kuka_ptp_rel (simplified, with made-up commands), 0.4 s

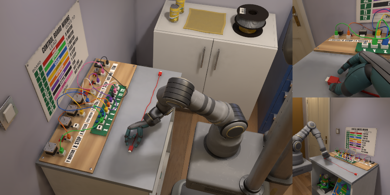R joints -24 46 -42 133 -59 -78 89, 431 57 882, 2 77 -64, 100 -3 0, 15, tips 13 20 105, 13 59 106, 5 36 62. Torso joints 572. Base. Camera 193 735 1960, 17 -65 -74, -97 -25 0

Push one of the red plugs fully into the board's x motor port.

PTP_REL {A1 0.41, A2 0.92, A3 1.04, A4 -0.34, A5 0.91, A6 -0.02, A7 -0.66}
GRIP(13.8)
SET_thumb({thumb_x 0.4, thumb_y 1.9, thumb_z 0.0})
SET_index({index_x 0.2, index_y -2.0, index_z 0.0})
